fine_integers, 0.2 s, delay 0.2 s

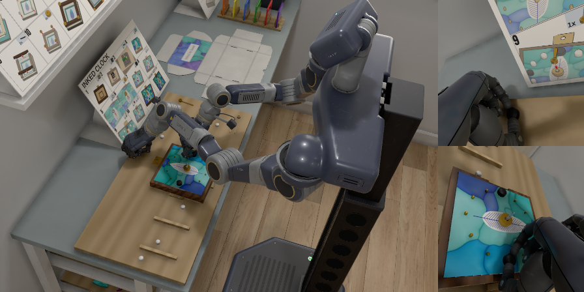R 447 -73 52, 1 1 -100, 50 86 1, 6, tips 18 31 106, 18 60 108, 6 45 63, -10 43 56, -22 42 51. L 643 -33 21, -1 0 -100, -87 -50 1, 7, tips 18 -31 106, 18 -62 108, 6 -43 74, -10 -40 66, -22 -39 60. Base. Camera 95 982 1330, 16 -65 -74, -95 -30 6
44677,-7344,5232,8174,30254,141,602,1813,3135,10649,1803,6007,10804,647,4467,6274,-987,4310,5574,-2182,4178,5053,64303,-3292,2118,27177,-15699,-76,702,1766,-3055,10642,1791,-6205,10787,631,-4309,7367,-1017,-3996,6623,-2173,-3882,5974,0,0,0

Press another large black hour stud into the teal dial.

44673,-7379,4149,8188,30296,50,0,1812,3924,10295,2042,4778,10174,648,4389,6334,-997,4333,5559,-2147,4178,5052,64403,-3300,2060,27174,-15698,-92,307,1847,-3273,10459,1898,-5659,10613,630,-4343,7345,-1017,-3996,6423,-2073,-3882,5774,10,6,2
